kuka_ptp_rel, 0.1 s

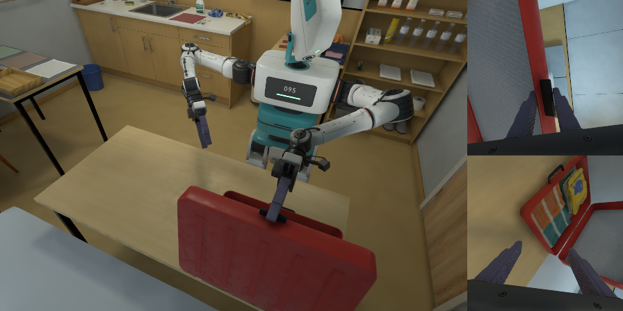R joints 83 106 -86 139 101 -40 -106, 387 -268 268, 54 51 -67, 49 46 74, 90. L joints 117 21 -121 90 31 -53 13, 735 92 419, 97 -4 -25, 25 -1 97, 31. Torso joints 383. Base. Camera 1106 120 968, -68 -25 -69, -37 93 3

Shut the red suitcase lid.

R: PTP_REL {A1 0.00, A2 -0.01, A3 0.02, A4 0.02, A5 -0.04, A6 -0.01, A7 0.06}
L: PTP_REL {A1 0.16, A2 0.94, A3 0.09, A4 2.60, A5 -1.36, A6 -1.56, A7 1.16}
L: GRIP(25.0)
